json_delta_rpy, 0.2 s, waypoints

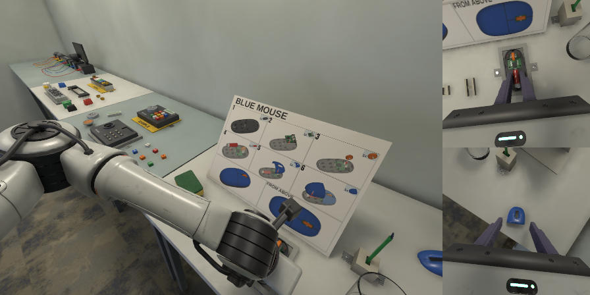R 369 -526 896, 8 33 -94, 97 -24 0, 74. L 353 -92 867, 30 -26 -92, -65 -76 1, 21. Base. Camera 157 3 1329, 81 3 -59, 3 -100 0

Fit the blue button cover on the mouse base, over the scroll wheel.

{"right": {"position": {"x": 0.0, "y": 0.0, "z": -0.1}}, "left": {"position": {"x": 0.0, "y": 1.0, "z": 14.0}, "rotation": {"roll": 0.1, "pitch": 0.0, "yaw": 0.0}}, "base": {"forward": 0.0, "left": 0.1, "turn_left": 0.0}}
